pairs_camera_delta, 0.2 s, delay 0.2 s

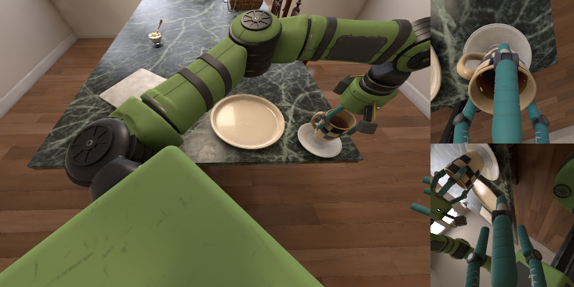R 415 99 278, -41 -23 88, 34 86 38, 52. L 377 -63 449, 12 46 88, 98 -18 -5, 76. Camera 457, 0 -51 -86

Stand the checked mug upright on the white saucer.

R: position x=-1 y=+0 z=-1 | L: position x=+1 y=+1 z=-1 rotation rx=+0.5 ry=+0.1 rz=+0.4 grip=-9
